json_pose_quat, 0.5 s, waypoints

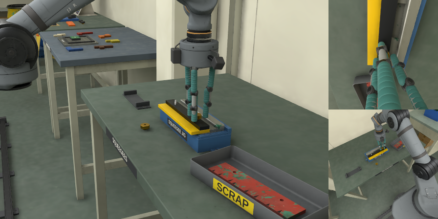R 651 -49 87, 0 0 -100, 67 74 0, 33. Base. Camera 181 -938 467, 36 86 -35, 92 -39 0
{"arm": {"position": [0.651, -0.049, 0.087], "rotation": [0.001, 0.360, 0.933, -0.002], "gripper": 0.033}, "base": [0.000, 0.000, 0.000]}

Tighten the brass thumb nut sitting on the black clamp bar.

{"arm": {"position": [0.650, -0.049, 0.087], "rotation": [0.000, 0.680, 0.733, -0.002], "gripper": 0.016}}
